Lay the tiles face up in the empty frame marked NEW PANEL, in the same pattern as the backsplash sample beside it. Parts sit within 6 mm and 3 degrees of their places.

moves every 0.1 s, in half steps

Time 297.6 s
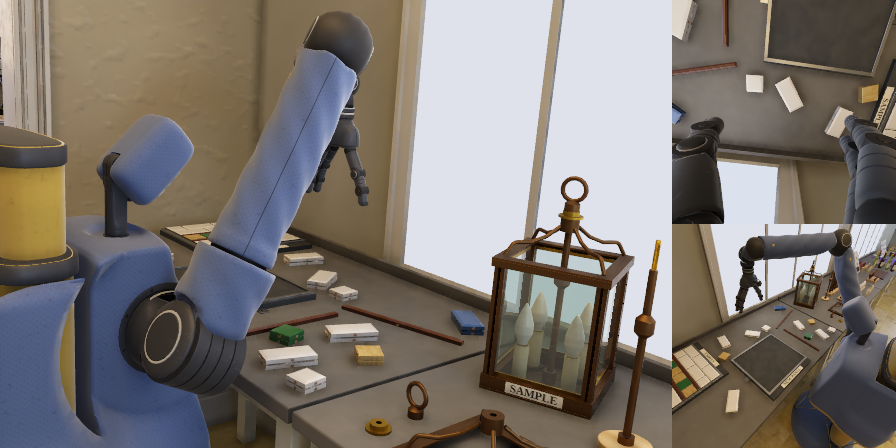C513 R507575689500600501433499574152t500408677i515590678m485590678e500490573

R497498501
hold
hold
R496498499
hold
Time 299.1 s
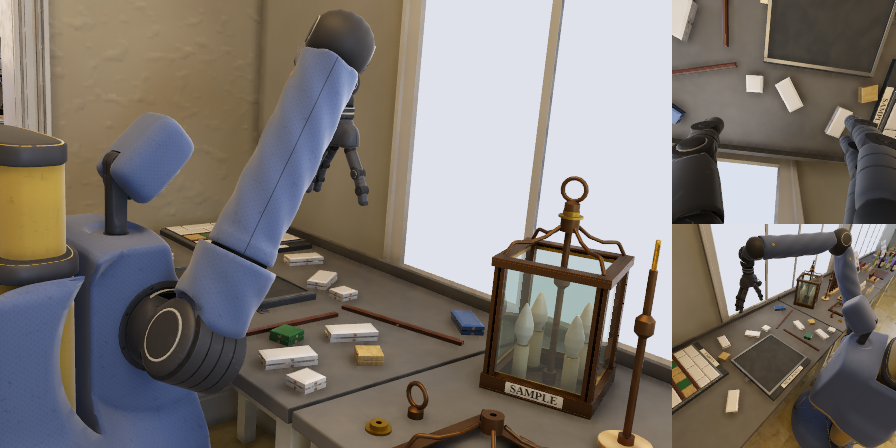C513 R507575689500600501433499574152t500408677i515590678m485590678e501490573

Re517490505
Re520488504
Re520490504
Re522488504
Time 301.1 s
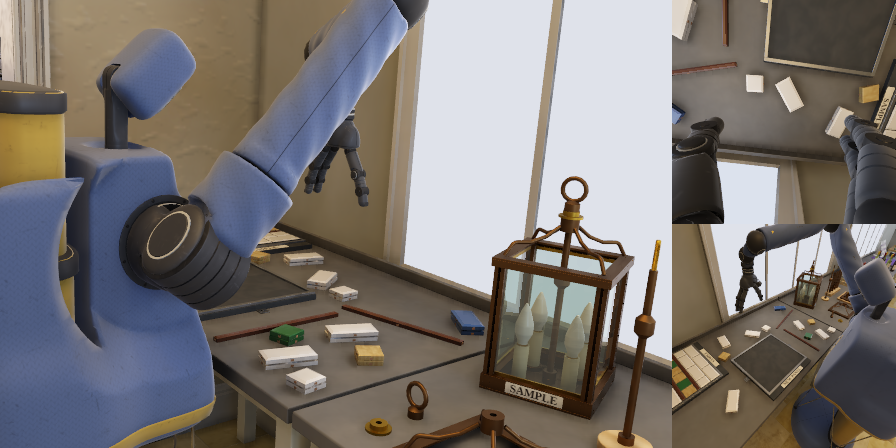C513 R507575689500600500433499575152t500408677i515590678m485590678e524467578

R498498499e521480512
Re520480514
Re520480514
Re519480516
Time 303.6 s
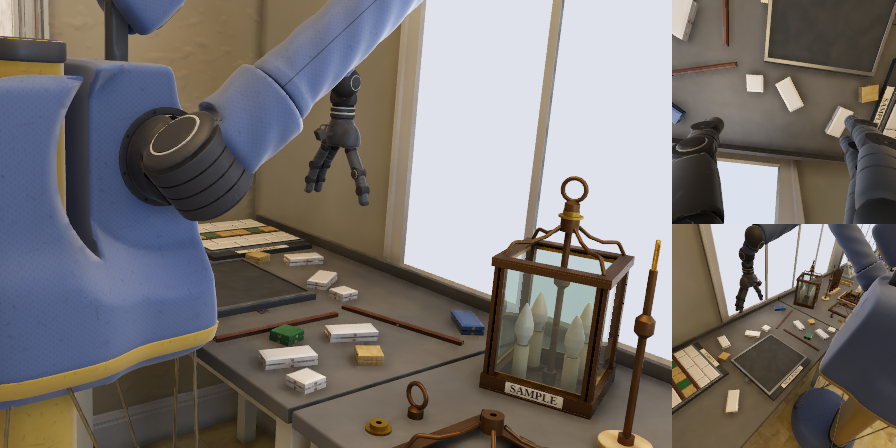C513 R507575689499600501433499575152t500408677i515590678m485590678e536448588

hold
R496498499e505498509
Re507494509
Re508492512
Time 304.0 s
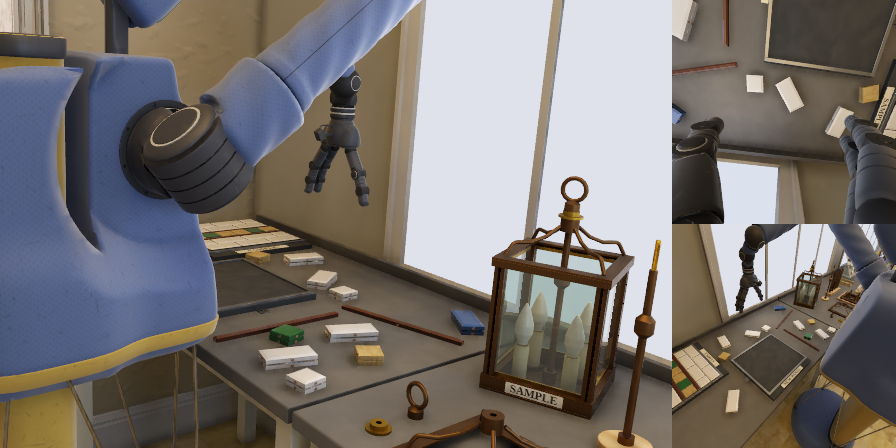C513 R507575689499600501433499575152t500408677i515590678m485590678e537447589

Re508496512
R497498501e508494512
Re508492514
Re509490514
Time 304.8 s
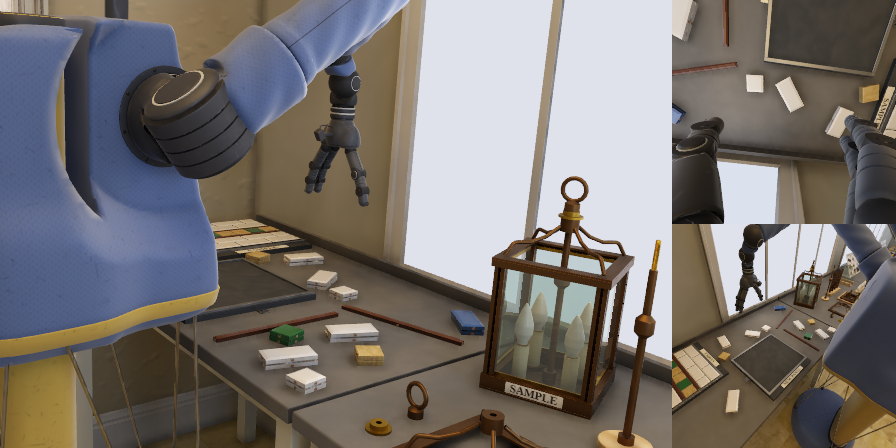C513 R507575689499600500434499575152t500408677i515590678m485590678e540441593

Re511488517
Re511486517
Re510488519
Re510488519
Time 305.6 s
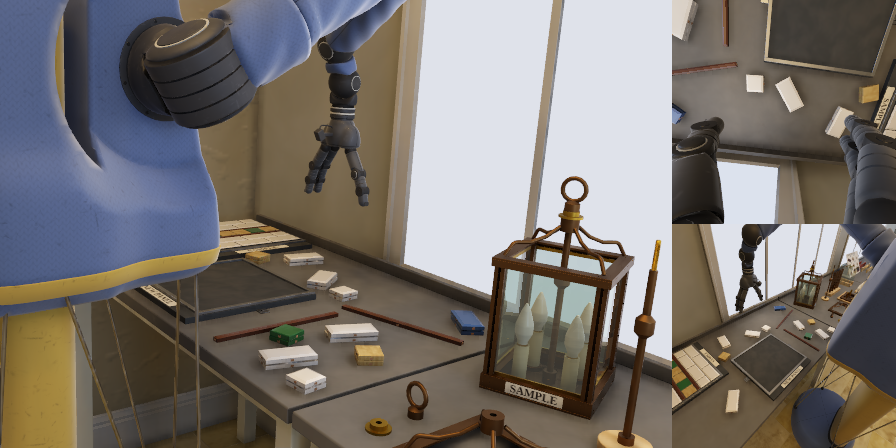C513 R507575689499600500434499575152t500408677i515590678m485590678e543433600

Re509488516
Re509488516
Re508490518
Re508490518
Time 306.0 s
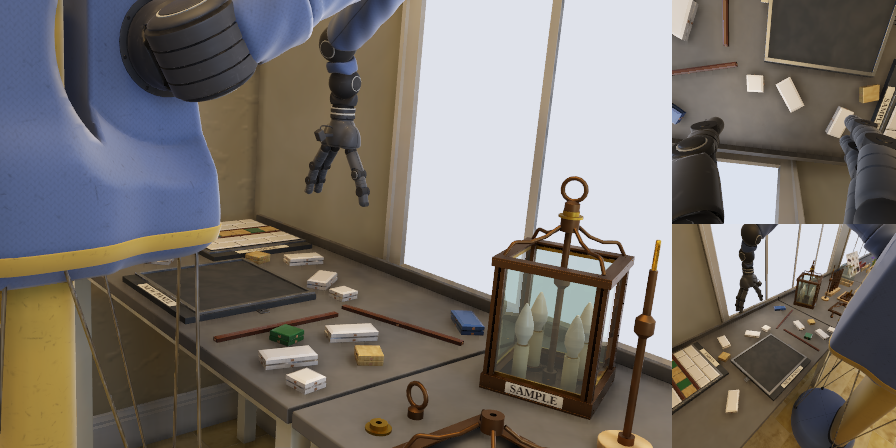C513 R507576689499600500434499575152t500408677i515590678m485590678e545430603

Re506488517
Re506490517
Re506490517
Re504490517
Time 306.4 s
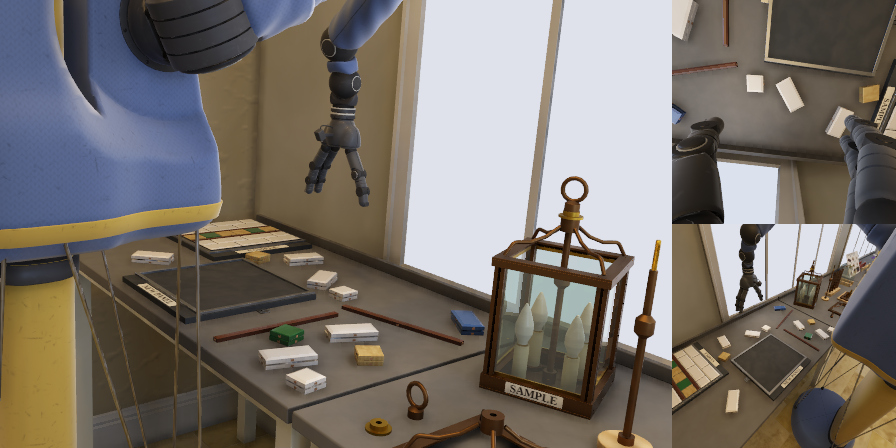C513 R507576689499600500434499575152t500408677i515590678m485590678e546426607

Re504492517
R497496501e505492515
Re505492515
Re503494514
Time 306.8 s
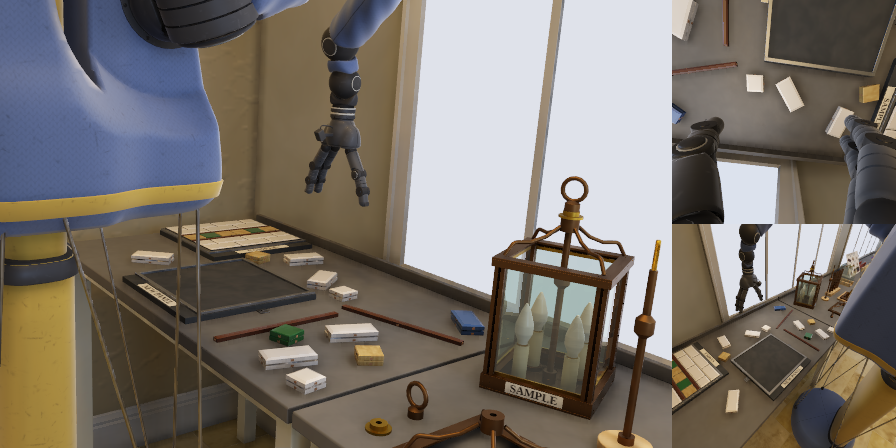C513 R507576689499600500434499575152t500408677i515590678m485590678e547423610

R496496499e502494511
R496496499e503496510
Re503498510
Re503500508
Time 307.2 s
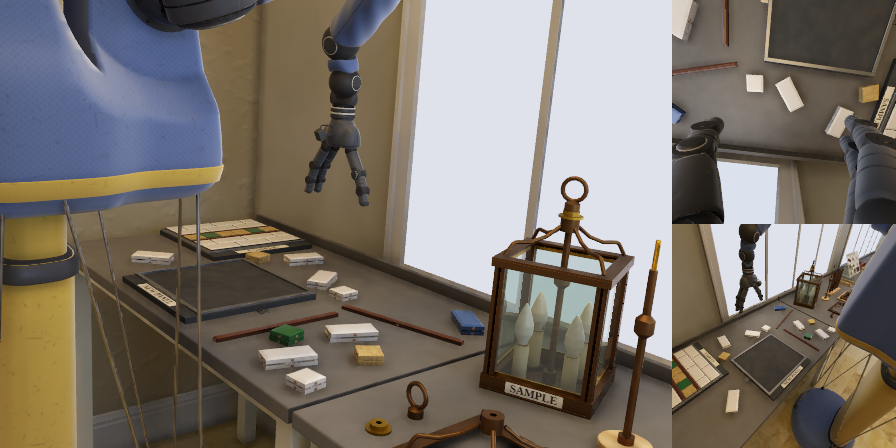C513 R507575689499600501434499575152t500408677i515590678m485590678e547421612

Re502500507
Re502500507
hold
hold
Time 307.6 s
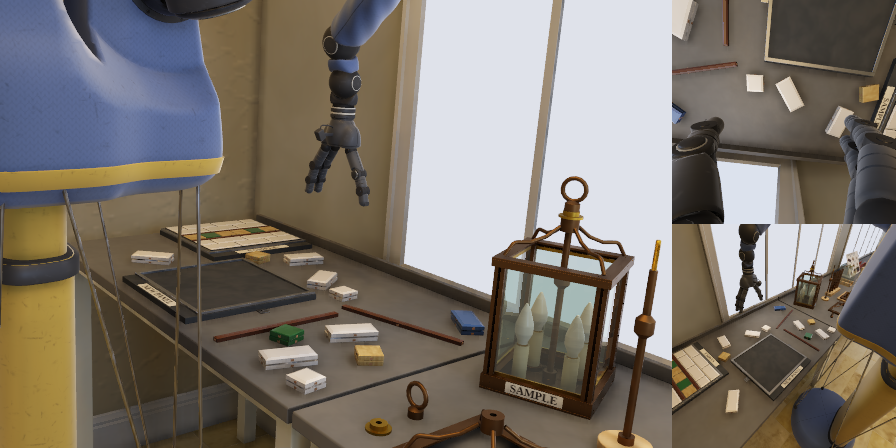C513 R507575689499600501434499575152t500408677i515590678m485590678e547420613

Re500504504
hold
hold
hold
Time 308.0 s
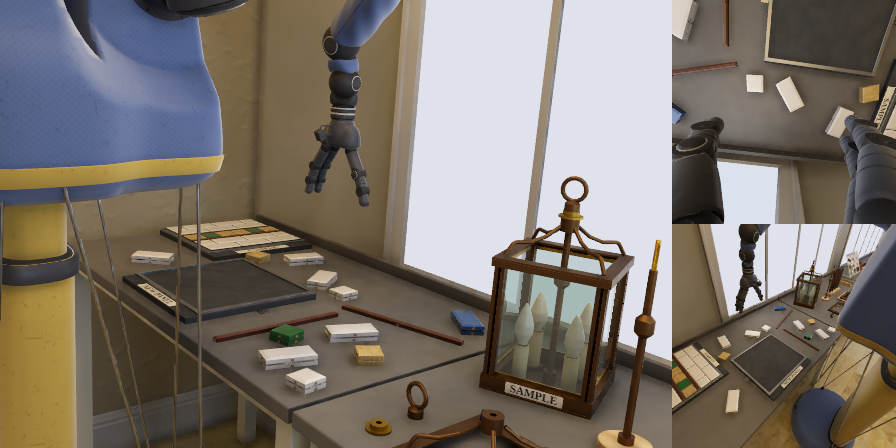C513 R507575689499600501434499575152t500408677i515590678m485590678e547420613

hold
hold
B497506505
B491517515
B484530526
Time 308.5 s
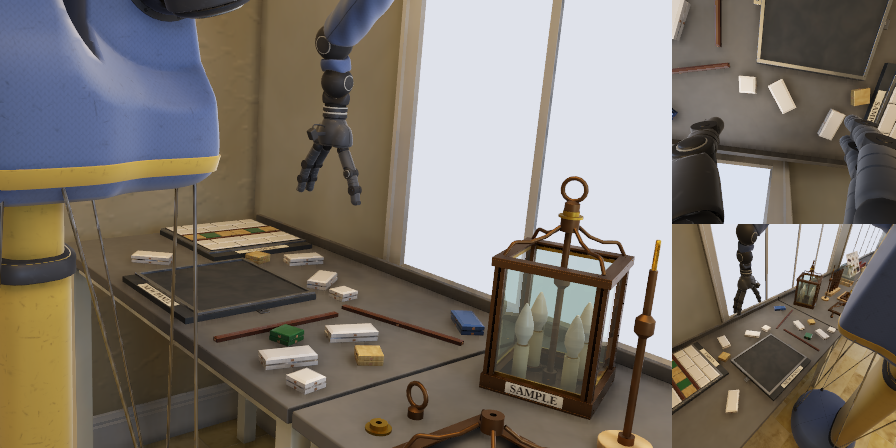C513 R499576694499600501431498573152t500408677i515590678m485590678e543420617

R485494505499498497500 B478540535
B473547541
B471551545
R504498495 B471551545
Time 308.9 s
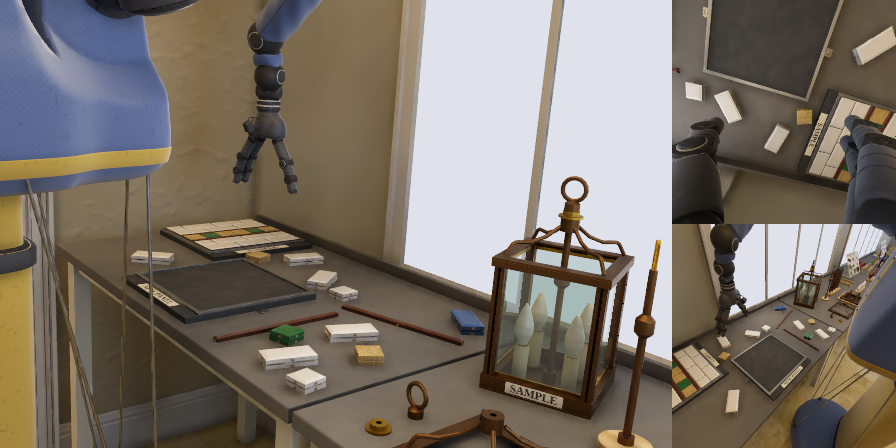C513 R455575713500600500422500563152t500408677i515590678m485590678e512420641

B474547542
B478540536
B483531527
B490519517
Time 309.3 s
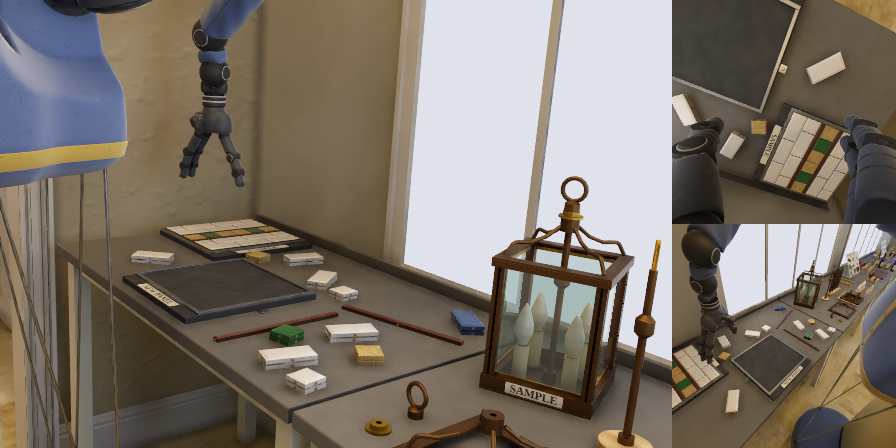C513 R423575724500600500417500555152t500408677i515590678m485590678e483420659

hold
hold
hold
hold
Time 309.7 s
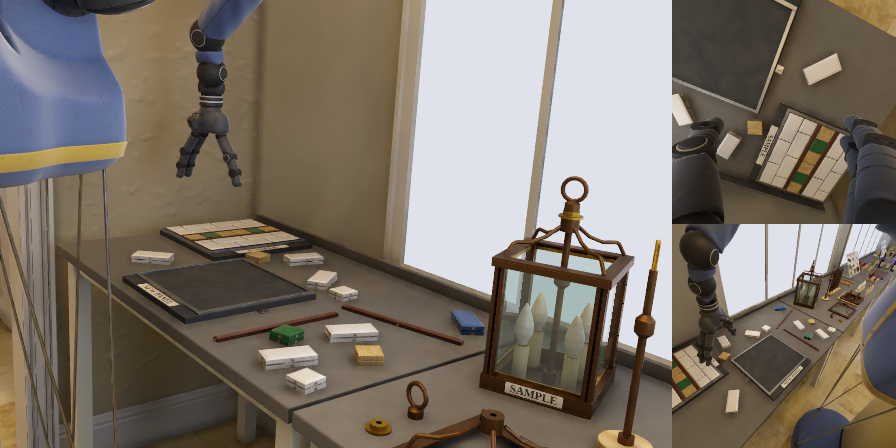C513 R423575724499600500416499555152t500408677i515590678m485590678e480420660

hold
hold
hold
hold
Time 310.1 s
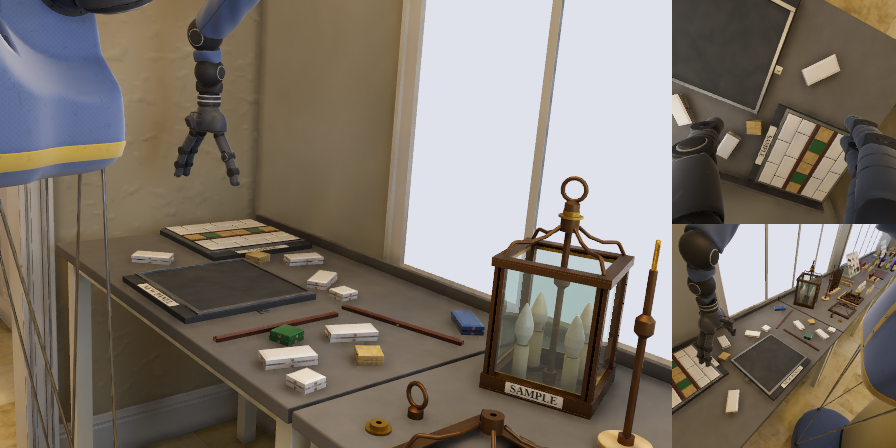C513 R421575724500600500416500555152t500408677i515590678m485590678e480420660

hold
hold
R499498497500496500500t500507500i500494500m500494500
R502500494500492500500t500512500i500488500m500488500
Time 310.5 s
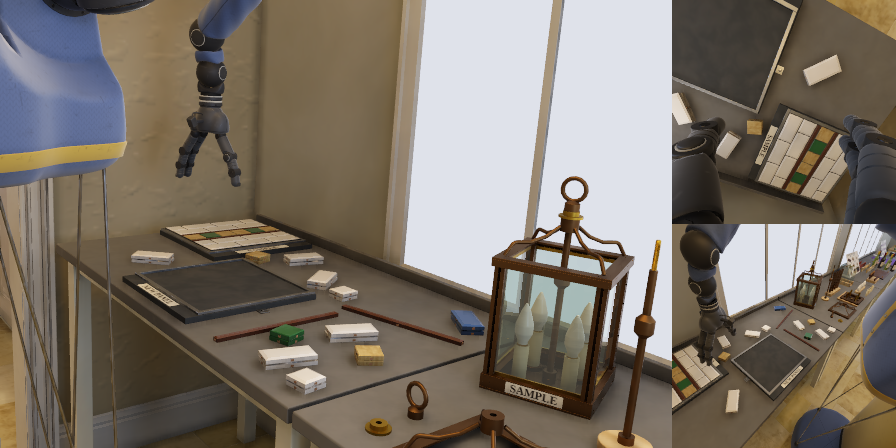C513 R422575723499600500415499553151t500412677i515586679m485586679e480420660

R510504491500486500500t500511500i500489500m500489500e522518494
R519510484500482500500t500509499i500490499m500490499e537532489
R533516476500480500500t500507500i500489500m500489500e541526484
R543518472500480500500t500506500i500489500m500489500
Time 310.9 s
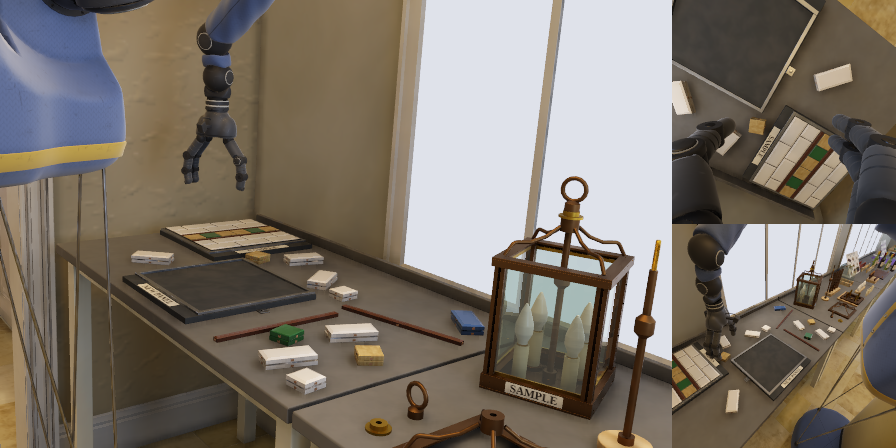C513 R428578720499600500409499541124t500425677i515571678m485571678e487423657

R547520467500480500500t500506500i500488500m500488500e541518477
R548522465500480500500t500507500i500489500m500489500e557540471
R551524464501480498500t500507500i500489500m500489500e563548466
R552524465500480500500t500508500i500488500m500488500e567552460
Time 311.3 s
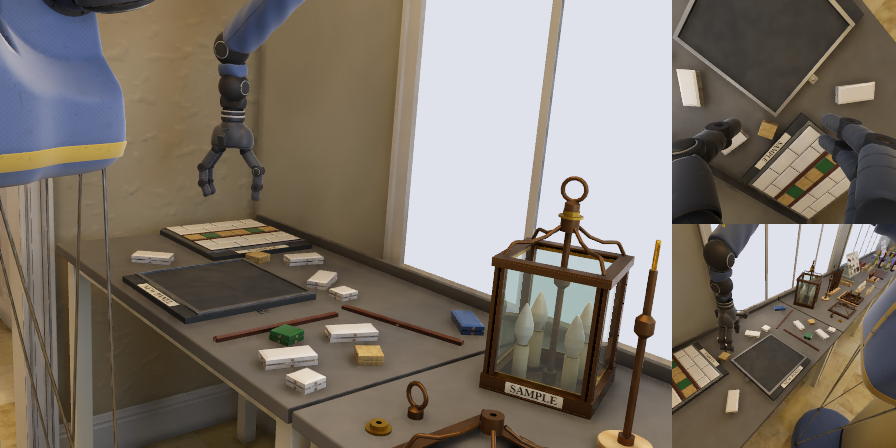C513 R440584712500600501403499526103t500433677i515558678m485558678e498429651

R552524465498480499500t500508500i500488500m500488500e555538464
R553524463498480499500t500509500i500488497m500488497e543524467
R551522464501478498500t500509499i500488490m500488490e549536461
R551522464501480498500t500509499i500491489m500491489e554542457
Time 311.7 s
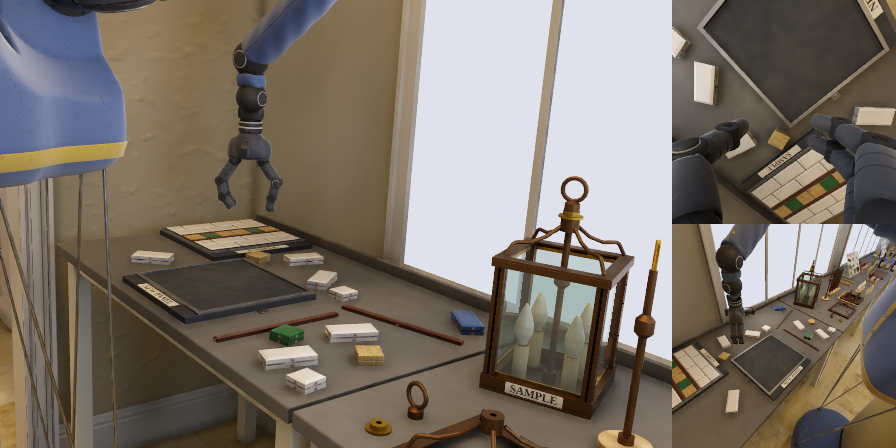C513 R452589704500600500401500510075t500444677i515541672m485541672e510436642

R552524465500480500500t500509500e549542457
R552524465500480500500t500512494i500497495m500497495e555544448
R552524465500480500500t500512489e547538452
R551524464500480500500t500510492i500498498m500498498e539524455
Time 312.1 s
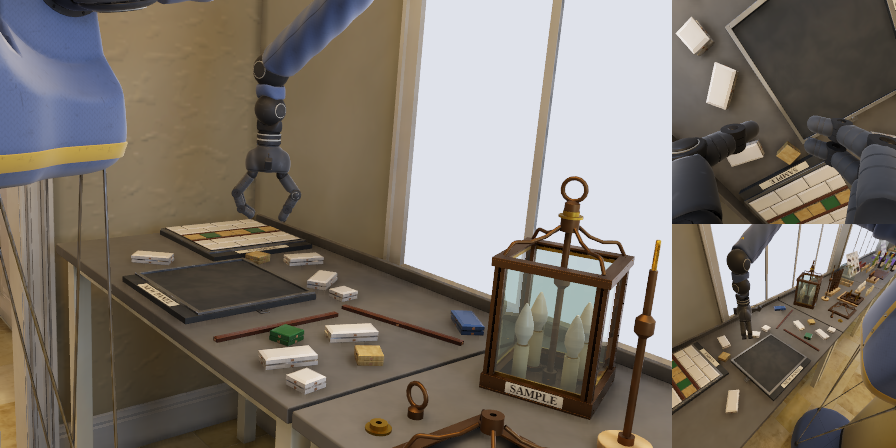C513 R464595697499600500400499495056t500458669i515537665m485537665e521444631

R550522466501480498500t500507502i500494498m500494498e544536448
R551522464499480497500t500499501i500501500m500501500e553564437
R553524463498480499500t500502496i500500499m500500499e549568435
R554524465500480500500t500506495i500497499m500497499e536538446
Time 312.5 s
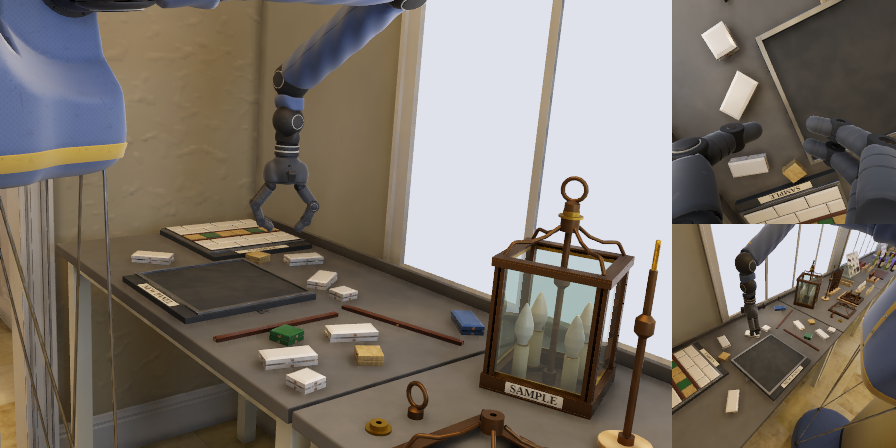C513 R477601689500600500402500480051t500462667i515536664m485536664e531455619

R552524467500480500500t500499497i500502500m500502500e530526451
R550522466501480498500t500498497e533538442
R551524464501480498500e532540440
R552524465500480500500e523522451
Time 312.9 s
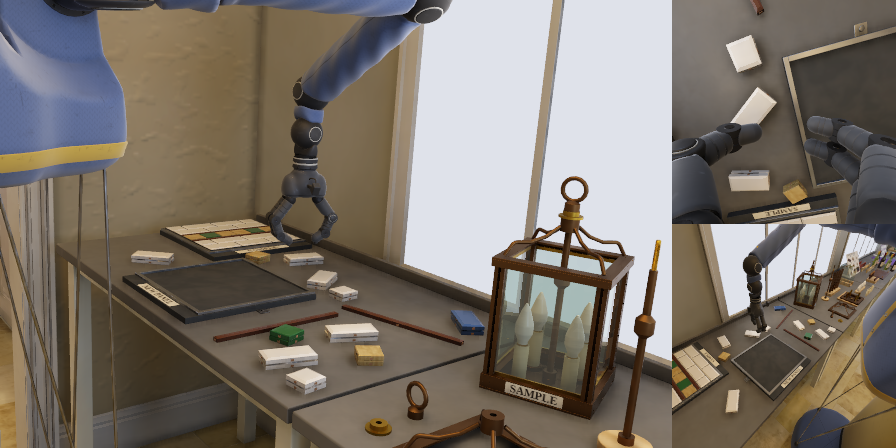C513 R488607681500600500406500465053t500462663i515537664m485537664e538461607

R554522465500480500500e519508458
R552520467500480500500e522522449
R551522464501480498500e526538439
R551524462501478498500
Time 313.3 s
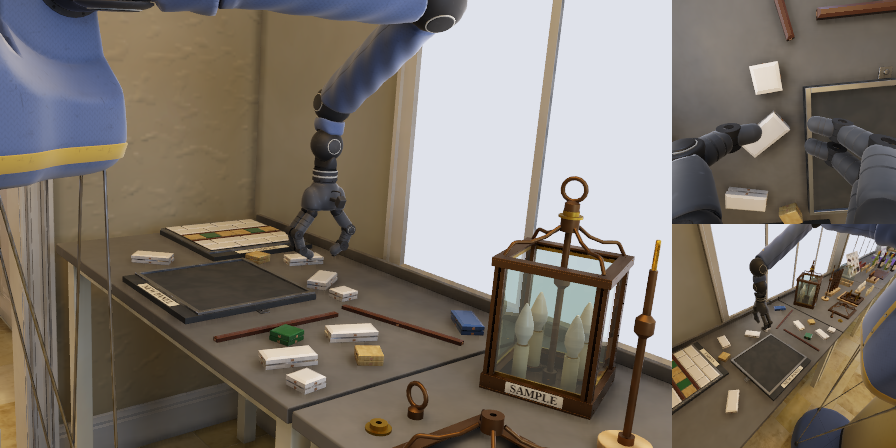C513 R500612673500600500413500450053t500462663i515537664m485537664e542465595

R550522466500478500500
R549522468500480500500
R541522471500480500500e512526459
R533518476501482498500e510536457
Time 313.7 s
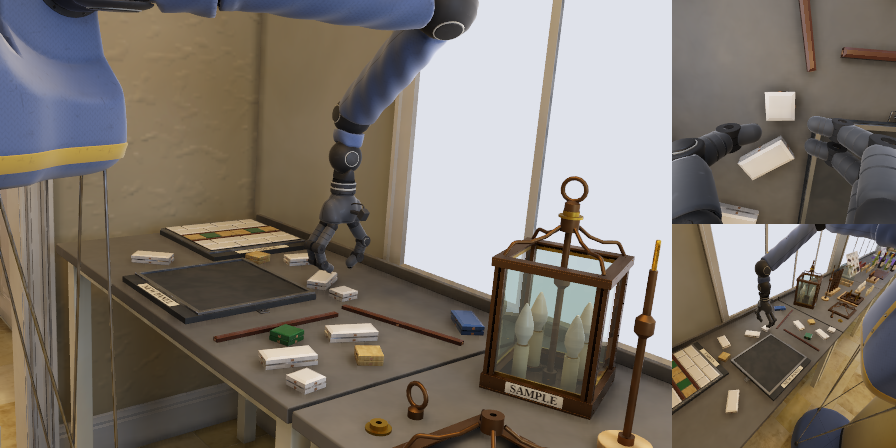C513 R511618667500600500422499437053t500462663i515537664m485537664e545469586

R522512483501486498500
R513508490500490500500
hold
R498498499
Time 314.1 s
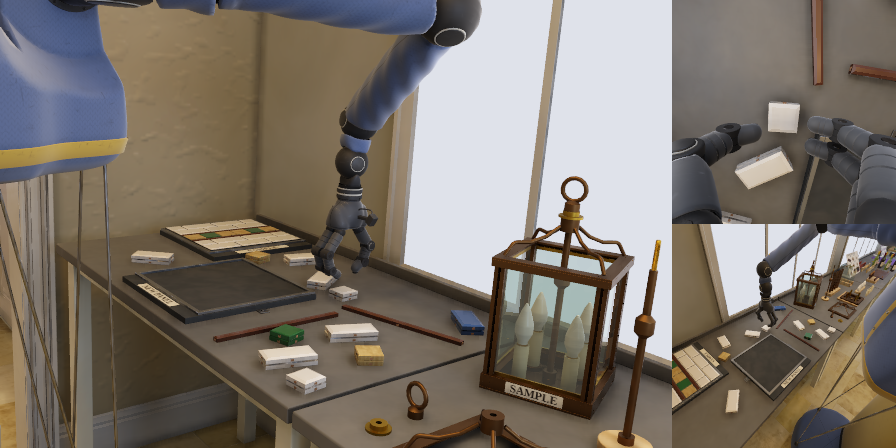C513 R514620665500600500426500433053t500462663i515537664m485537664e546472582

hold
hold
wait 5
R496494500
hold
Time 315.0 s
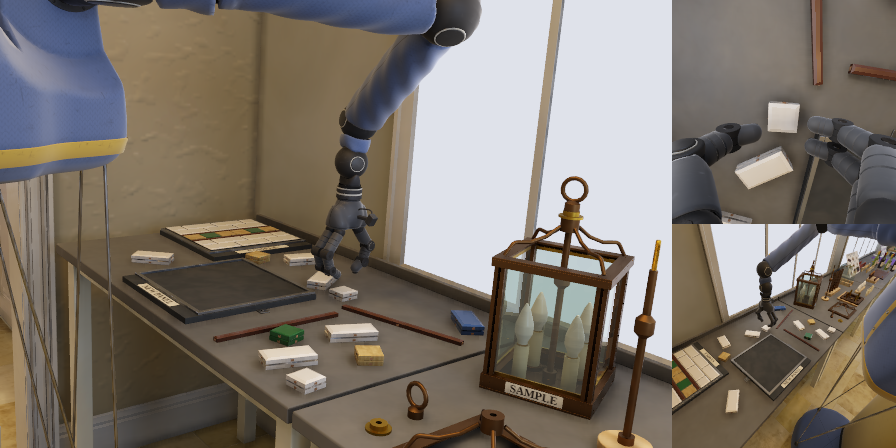C513 R514619665500600500426500433053t500462663i515537664m485537664e546471582

hold
R496496499
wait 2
R499500497
R501506498
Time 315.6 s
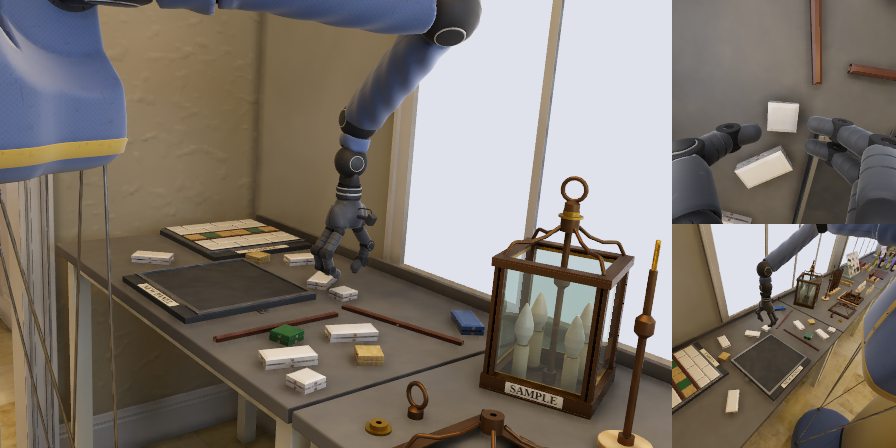C513 R514620665500600500426500433053t500462663i515537664m485537664e546471582

R501512498501502498500
R501518498
R501522498
R498526499
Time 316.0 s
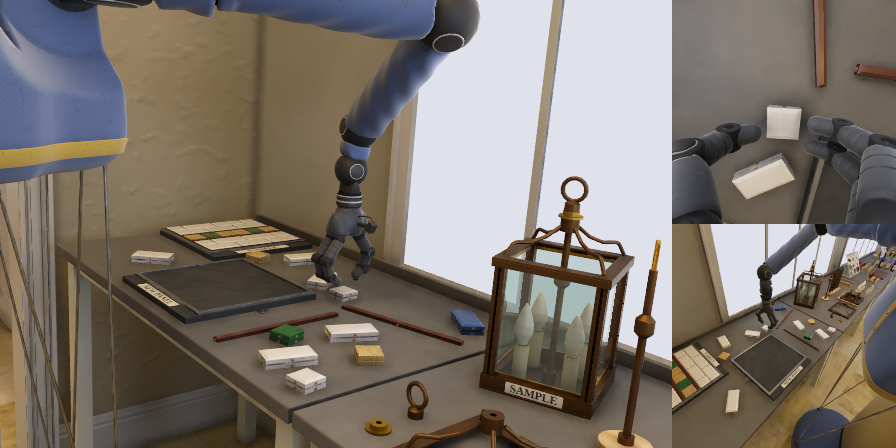C513 R514624664501600500425500433053t500462663i515537664m485537664e546474582

R496526499502500501500
R496522499
R498512499
R497506501
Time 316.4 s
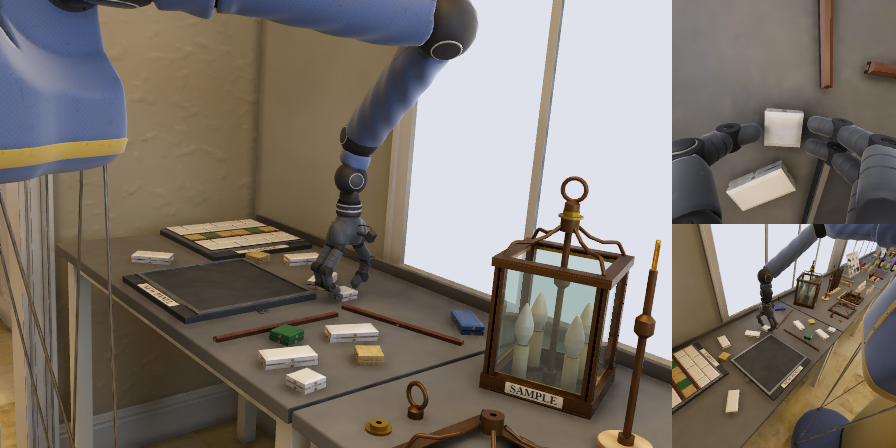C513 R514629664500600500425500433053t500462663i515537664m485537664e546478583

hold
hold
R498498499
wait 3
R498500499t500505496i500495496m500495496
R498504499
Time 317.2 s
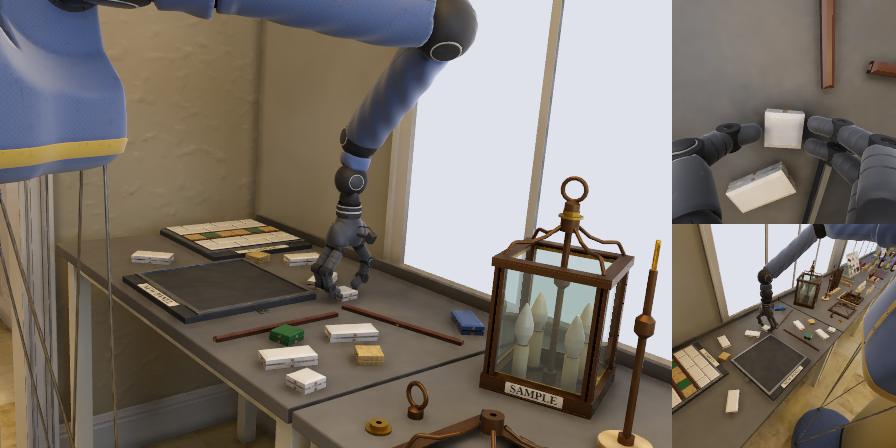C513 R514630664500600501425500433051t500463662i515536663m485536663e546478583

R498504499i500495497m500495497
Ri500497499m500497499
Ri500494499m500494499
Rt500501500
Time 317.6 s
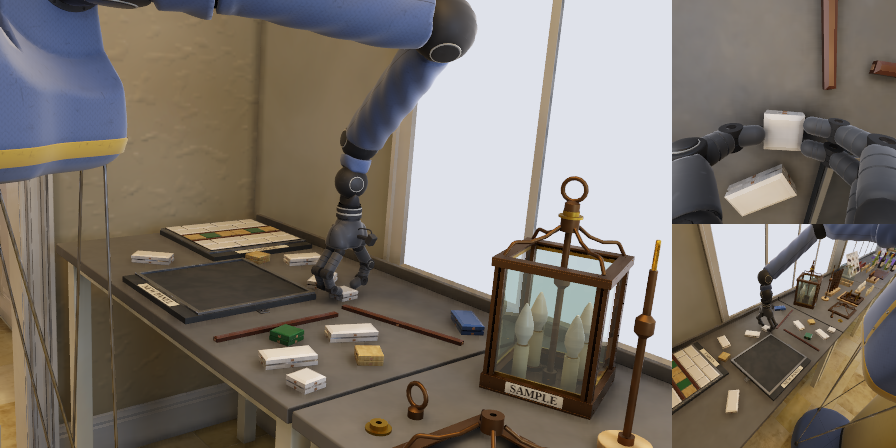C513 R515631664500600501425500433042t500466659i515531660m485531660e545479583

Rt500497501i500499500m500499500
Rt500502499i500499499m500499499
Rt500503499i500499499m500499499
R496496499t500503498i500498499m500498499
R496494499i500497499m500497499
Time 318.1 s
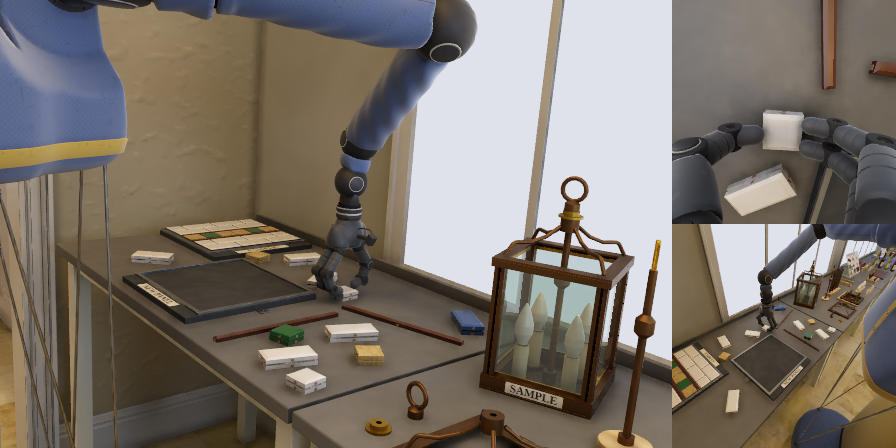C513 R514631664500600501425500433042t500465659i515530660m485530660e545479583

Rt500503498
R497494501t500504498i500496499m500496499
hold
R498494499t500505498
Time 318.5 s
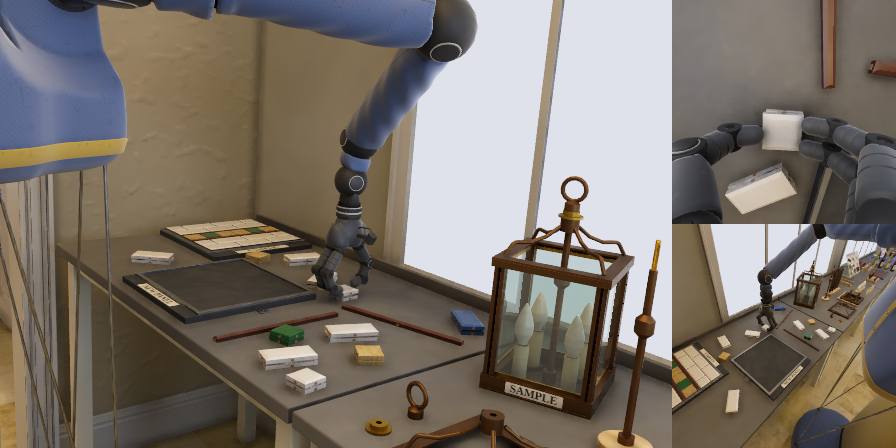C513 R514630664500600501425500433042t500465659i515529660m485529660e545478583

R498494499
R498490499t500506498i500495498m500495498
R496484499
R490476498
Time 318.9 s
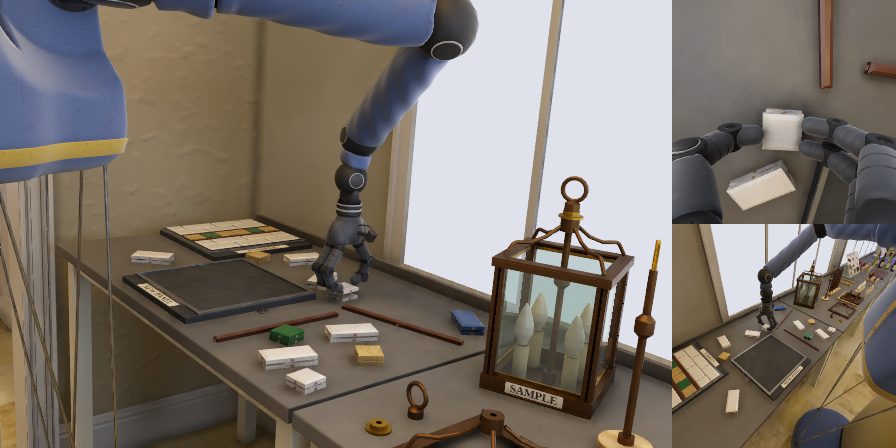C513 R514628664500600501425500433042t500465659i515529660m485529660e546478582

R482470497501502498500e501482503
R465466495501504496500e502482501
R447466492501504496500
R422474486501504496500
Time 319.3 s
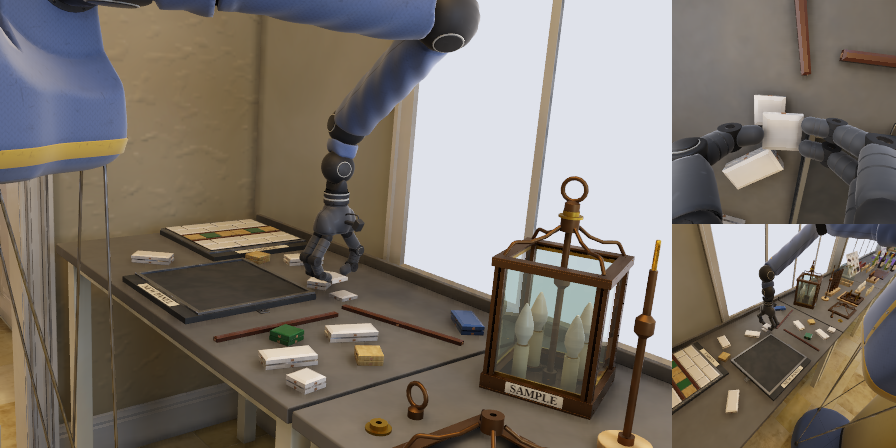C513 R505622663502600502424503435042t500465659i515529660m485529660e546474582

R405482484504504495500
R405492484504504495500
R419500488501504496500e489514534
R443506491501504498500e492510525
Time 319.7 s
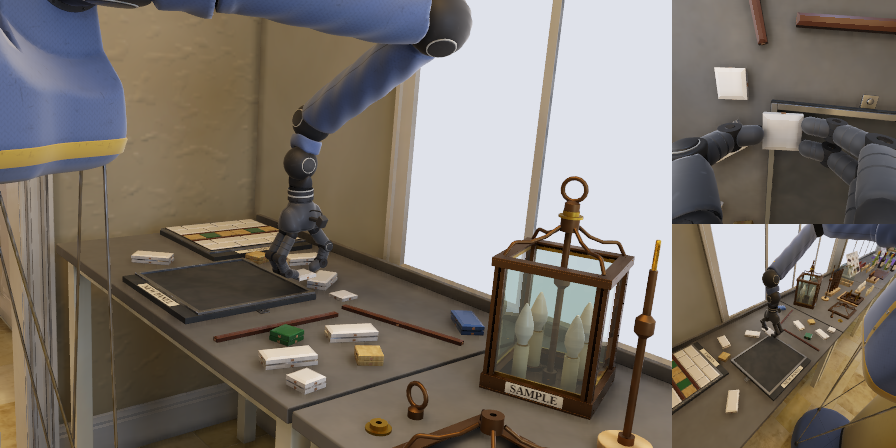C513 R487621660506600504422507438042t500465659i515529660m485529660e544476588

R465506495
R483502495
hold
hold
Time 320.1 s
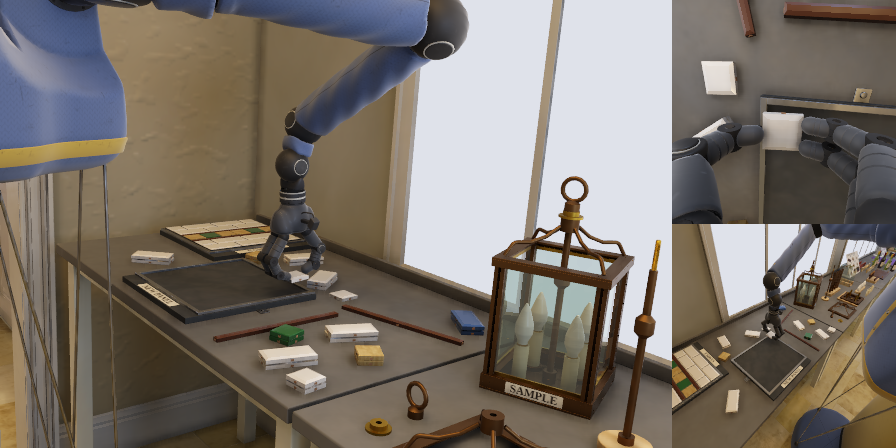C513 R484622660506600504421507439042t500465659i515529660m485529660e543478591

hold
hold
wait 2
R496508500501502498500
R496518500
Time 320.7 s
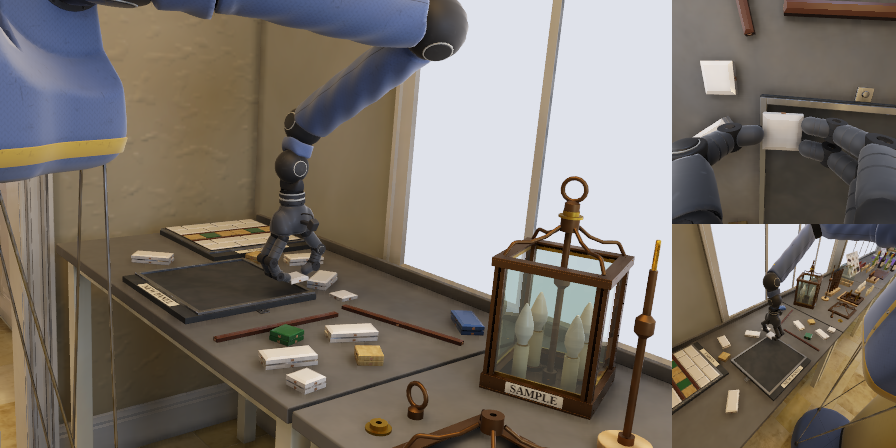C513 R484623660506600505421508439042t500465659i515529660m485529660e543478591

R496522499
R496520499502502501500
R496516499
R496512499
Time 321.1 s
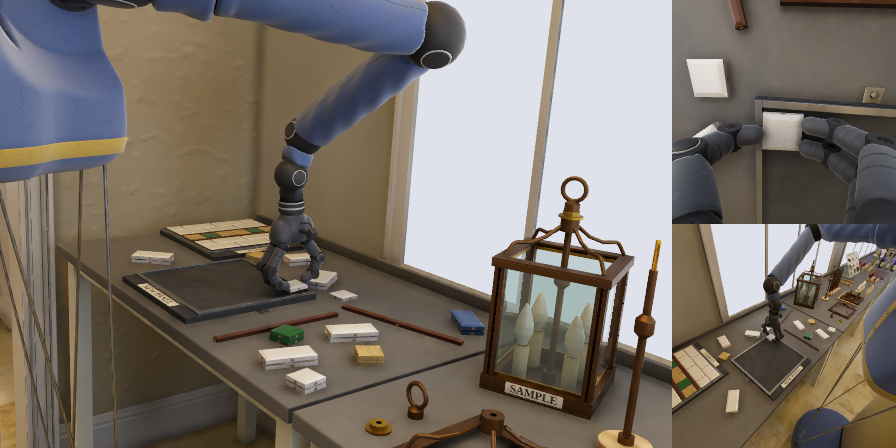C513 R484628660506600505420508440042t500465659i515529660m485529660e543482591

R496508500
R497504501
R500500500
R500498496
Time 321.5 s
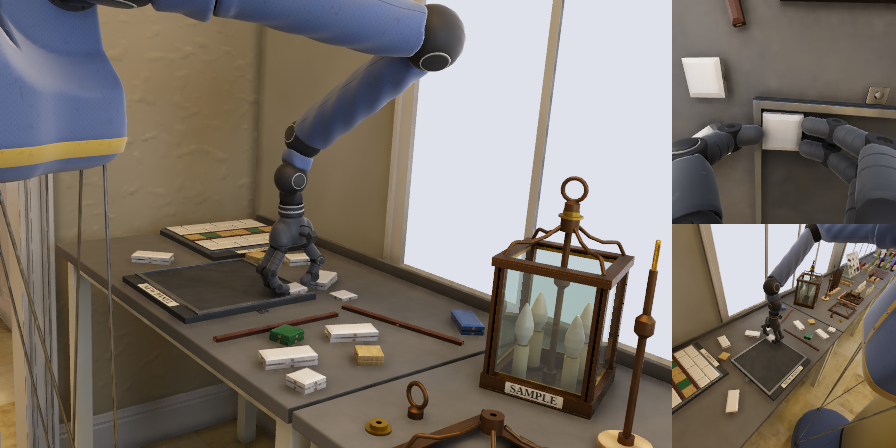C513 R484630660506600505420508440042t500465659i515529660m485529660e542483591

hold
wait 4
R498496499
Rt500507498i500494498m500494498
hold
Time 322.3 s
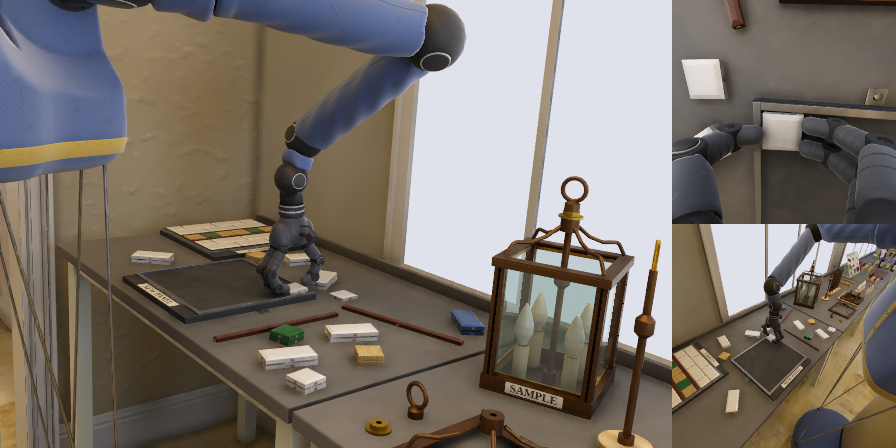C513 R484629659506600505420508440042t500465659i515529660m485529660e543483591

hold
Rt500503499i500497499m500497499
Rt500500499i500501500m500501500
R499498502t500499501i500502500m500502500
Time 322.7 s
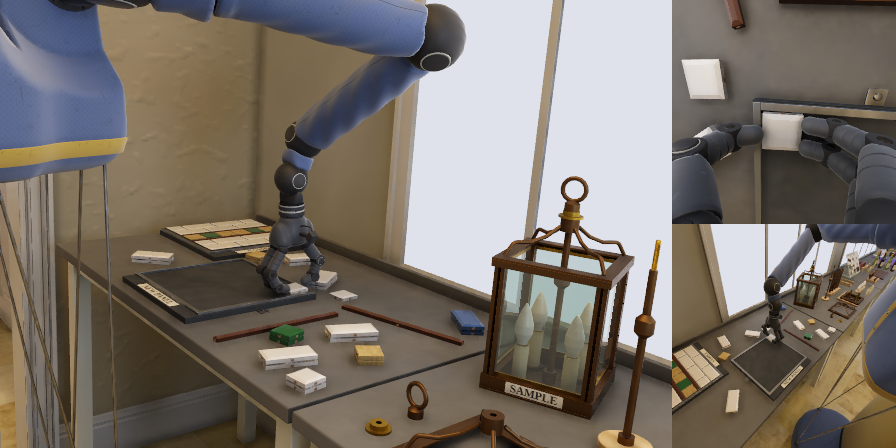C513 R484629659506600505420508440042t500465659i515529660m485529660e543483591

R505496504
R506496507i500503500m500503500
R504496506t500502498
R501498503t500502498
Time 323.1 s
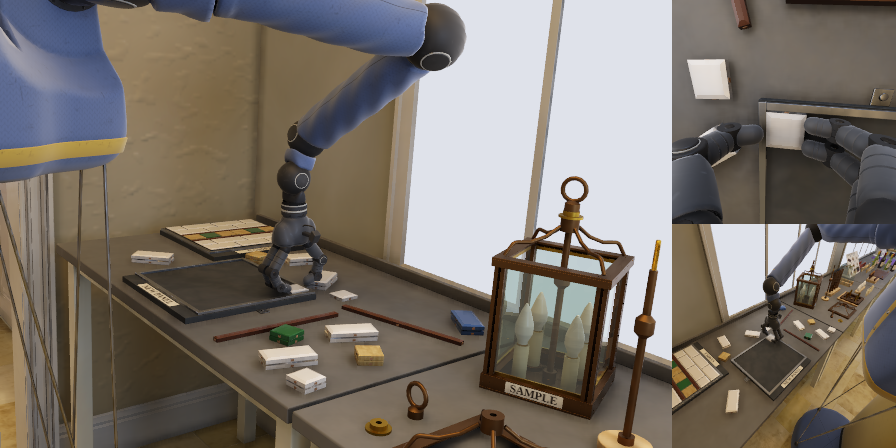C513 R486629661506600505420508440046t500465659i515533660m485533660e543483591

R500496500
R498492499
R496486499
R498480499500502500500
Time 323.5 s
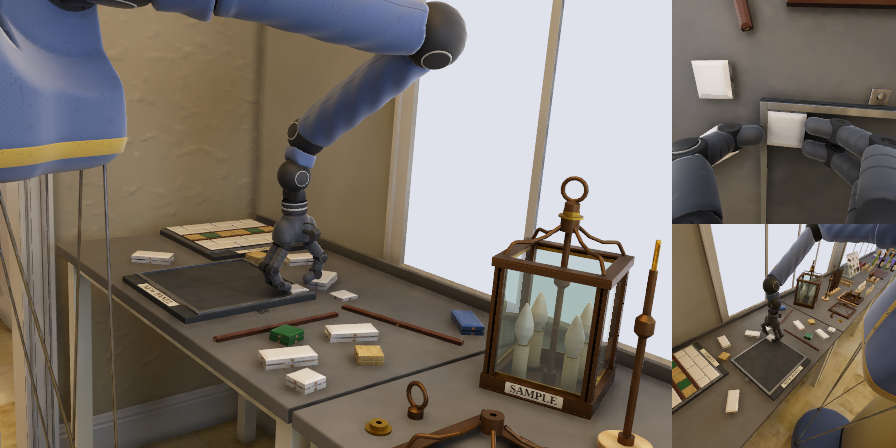C513 R486628661506600505420508440045t500466658i515533660m485533660e543482591

R499476502498508499500i500501500m500501500
R503474510497518501500t500499500
R506472517499530502500
R513474527499536502500
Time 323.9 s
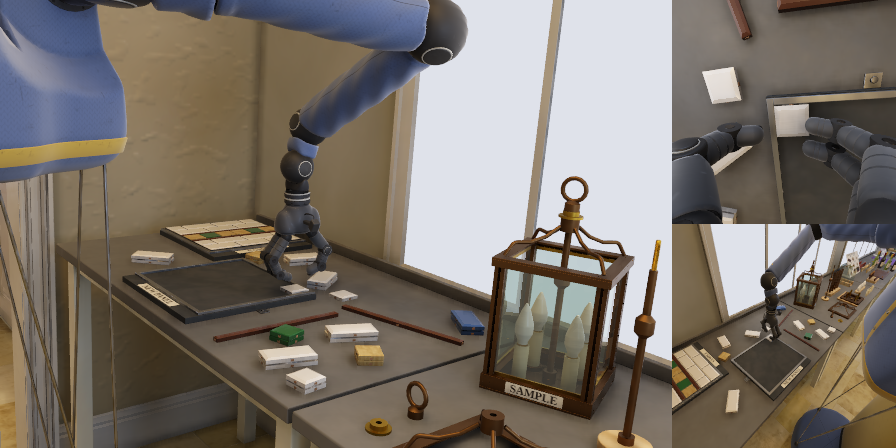C513 R487622663506600504411507454047t500465658i515534660m485534660e543480591

R518478535499536502500e494494515
R521484545499536502500e495492519
R523490550499536502500
R525494551499536504500
